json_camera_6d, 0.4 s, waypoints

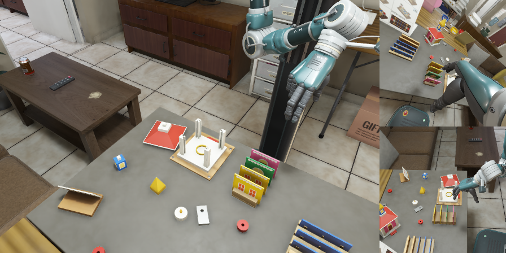R 302 -51 703, 1 73 68, -75 46 -48, 96, tips 15 -12 123, 24 105 124, 6 106 125, -10 40 67, -22 39 60. Base. Camera 1425, -1 -74 -68
{"arm": {"position": [0.302, -0.051, 0.703], "rotation": [0.667, 0.500, -0.553, -0.745, 0.459, -0.484], "gripper": 0.096, "thumb": [0.015, -0.012, 0.123], "index": [0.024, 0.105, 0.124], "middle": [0.006, 0.106, 0.125], "ring": [-0.010, 0.040, 0.067], "little": [-0.022, 0.039, 0.060]}, "base": [0.000, 0.000, 0.000]}

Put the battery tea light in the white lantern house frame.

{"arm": {"position": [0.302, -0.050, 0.702], "rotation": [0.667, 0.500, -0.553, -0.745, 0.459, -0.484], "gripper": 0.096, "thumb": [0.015, -0.012, 0.123], "index": [0.024, 0.105, 0.124], "middle": [0.005, 0.106, 0.125], "ring": [-0.010, 0.040, 0.067], "little": [-0.021, 0.039, 0.060]}, "base": [0.038, 0.074, 0.000]}
